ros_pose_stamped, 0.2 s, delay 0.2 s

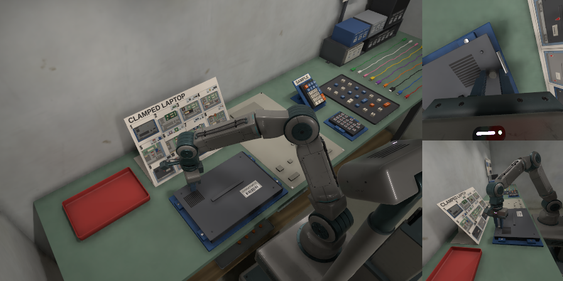R 451 314 58, 0 0 -100, 96 -29 0, 25. Base. Camera -131 597 986, 58 -37 -73, -56 -83 -2
pose: {position: {x: 0.4507, y: 0.3143, z: 0.0578}, orientation: {x: 0.802, y: 0.597, z: 0.001, w: 0.000}}
gripper: {position: 0.0246}
base: {forward: 0.0000, left: 0.0000, turn_left: 0.000}

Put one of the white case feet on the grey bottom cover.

pose: {position: {x: 0.4507, y: 0.3147, z: 0.0579}, orientation: {x: 0.802, y: 0.597, z: 0.001, w: 0.000}}
gripper: {position: 0.0024}
base: {forward: 0.0001, left: 0.0000, turn_left: 0.000}
